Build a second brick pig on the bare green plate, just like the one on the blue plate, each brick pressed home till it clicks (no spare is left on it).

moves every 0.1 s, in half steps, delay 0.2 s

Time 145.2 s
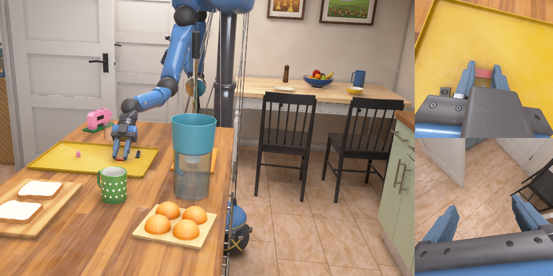C518 R434603967463567564561466571094e487613875 L424648614495567426400500507031e457602731

L491440527500502500500
L484434552500504500500
L477442575500506500500
L471450588500508500500
L468456592500510500500
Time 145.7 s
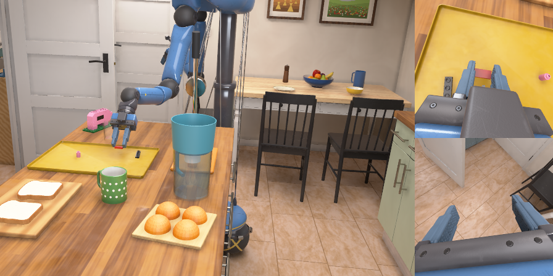C518 R434603967463567564561466571094e487613875 L421637622493567426400500509031e458605736

L470460594500510500500
L470462594500508500500
L468466594500508500500
L467470596500510500500
L469474598500510500500
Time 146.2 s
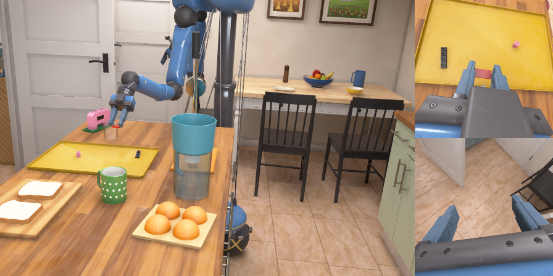C518 R434603967463567564561466571094e487613875 L413625648487567427402500517031e462610753

L467478599502510500500
L467482599502508500500
L467488599500508500500
L466496601500510500500
L466502601500510500500
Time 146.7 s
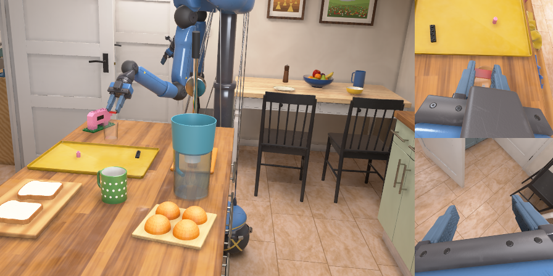C518 R434603967463567564561466571094e487613875 L404618676481567428403500526031e468613765

L466506601500510500500
L466510601502510500500
L467514599502510500500
L465518599500510500500
L464520601500508500500
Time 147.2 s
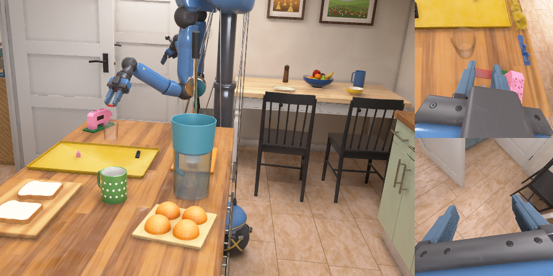C518 R434603967463567564561466571094e487613875 L395619704474567430406500535031e476613772

L467522598502508500500
L475520579502508500500
L481518557500506500500
L487518538500504500500
L492516523
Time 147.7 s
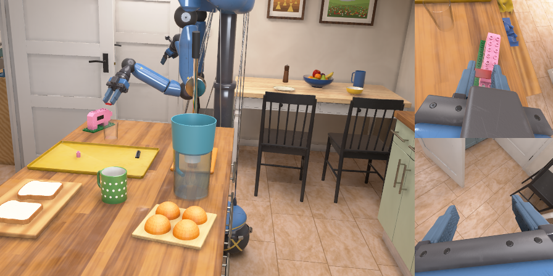C518 R434603967463567564561466571094e487613875 L387623728469567432409500541031e480613772

L496510509
hold
hold
hold
L500508500
L502516500500502498500
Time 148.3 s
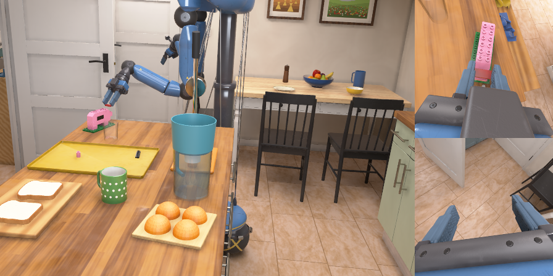C518 R434603967463567564561466571094e487613875 L385626733468567433410500543031e480613771

L502520498
L500522498
L498518498
L498508498
L498504498
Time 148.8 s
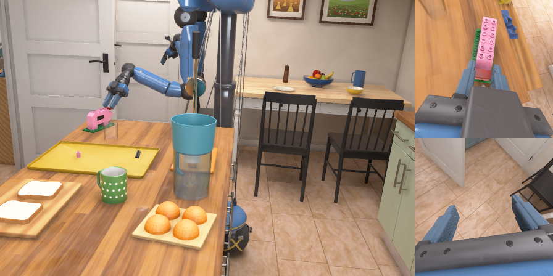C518 R434603967463567564561466571094e487613875 L386631732468567433410501543031e481613771

L500504498
L500504500
L500506500
L500510500502500500500
L500516500
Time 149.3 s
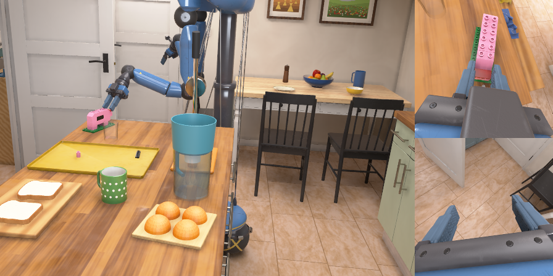C518 R434603967463567564561466571094e487613875 L385632732468567433410501543031e481613772

L500514500502500498500
L500512500
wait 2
L500506500
L500500500500500500512
hold
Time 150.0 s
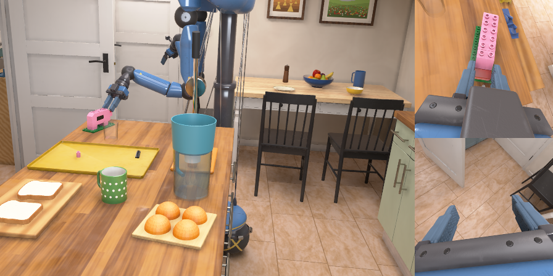C518 R435603967463567564561466571094e487613875 L385633732468567433410500543031e482613772

hold
hold
hold
hold
L500494498
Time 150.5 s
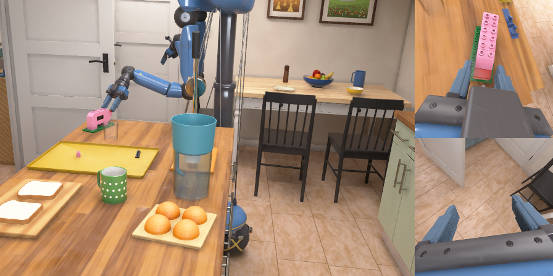C518 R434603967463567564561466571094e487613875 L385633732468567433410500543043e482613772

L505472493
L507448483
L507446452
L503454419
L498462402
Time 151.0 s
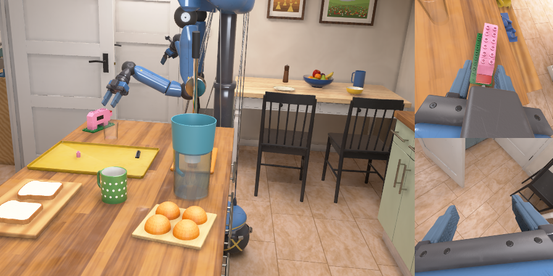C518 R434603967463567564561466571094e487613875 L386626729468567433410500543043e481613772

L497470400500500500487
L497474400
L497476400
L497480398
L497486398
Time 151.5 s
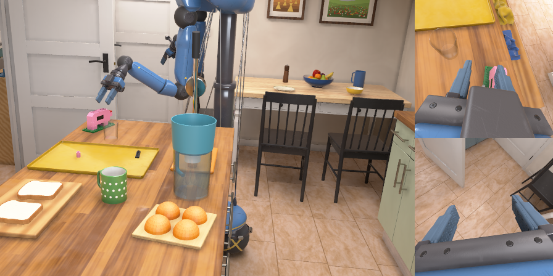C518 R434603967463567564561466571094e487613875 L386617702468567434410500544040e472613770

L498494396
L496500395
L496506395
L497512398
L497518400
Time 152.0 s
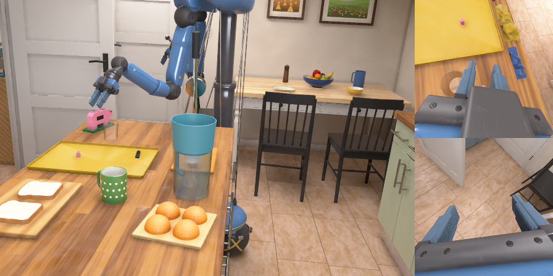C518 R434603967463567564561466571094e487613875 L385614673468567434410500543030e460611759

L497524400
L497528402
L495532401498500500500
L497536402
L496540406
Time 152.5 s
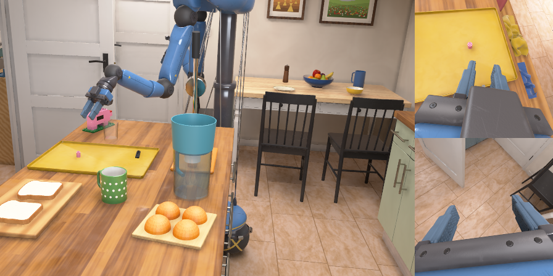C518 R434603967463567564561466571094e487613875 L385620644468567433410500543030e452606744

L496552416
L497564432
L498566457
L498558481
L498534498
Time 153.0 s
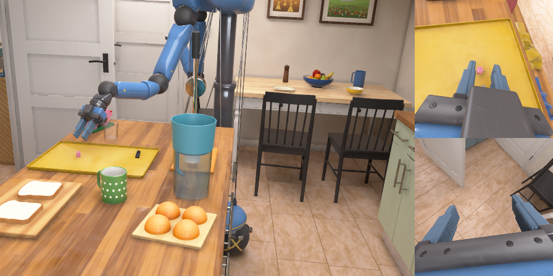C518 R434603967463567564561466571094e487613875 L384634621468567433410500543030e447598729

L497510504
hold
L500500502
L500502500
L497512493
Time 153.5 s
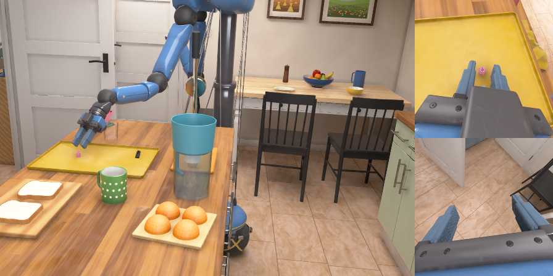C518 R434603967463567564561466571094e487613875 L384640620468567433410500543030e446596727

L494520487
L494524487
L496524491
L497516493
L498510498
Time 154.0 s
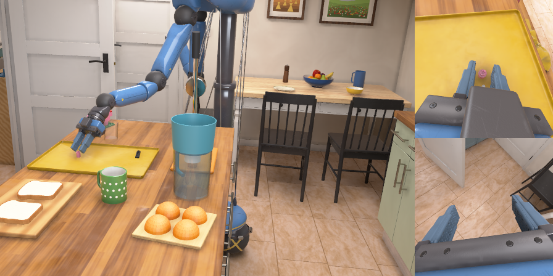C518 R434603967463567564561466571094e487613875 L382645618468567433410500543030e444594724

L500504500
hold
L500500500500500500470
hold
hold
hold
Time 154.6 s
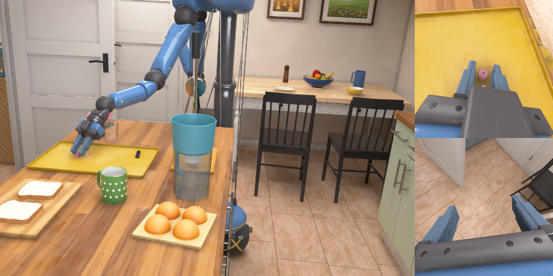C518 R434603967463567564561466571094e487613875 L382647617468567433410500543030e443593723

hold
hold
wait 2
L500468500
L500434502
L500414512
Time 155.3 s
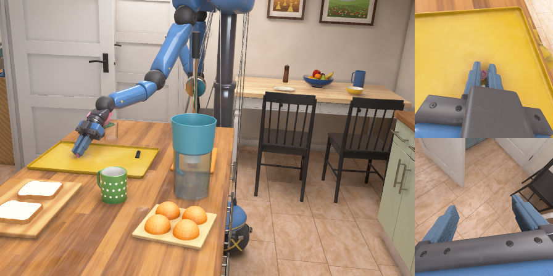C518 R434603967463567564561466571094e487613875 L382646617468567433410500543015e443593723

L499410526
L496424550
L494444574
L490468592
L491488600
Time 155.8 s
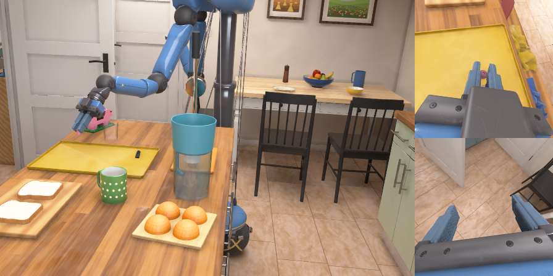C518 R434603967463567564561466571094e487613875 L382625626468567433410500544015e445597728

L491500602
L491502602
L491502600
L491502600
L491502602
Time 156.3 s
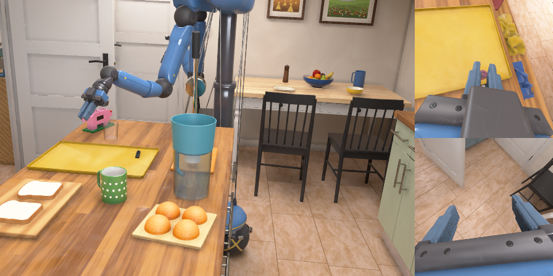C518 R434603967463567564561466571094e487613875 L379621653468567433410500543015e450606746

L491502602
L491502602
L491502602
L491502602
L491504598
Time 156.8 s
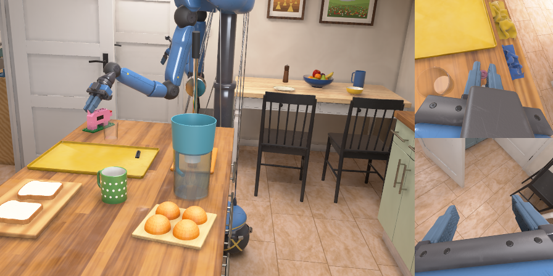C518 R434603967463567564561466571094e487613875 L377621681468567433410500543015e458611760

L493506578
L495508558
L497512538502500500500
L498512522
L498508510
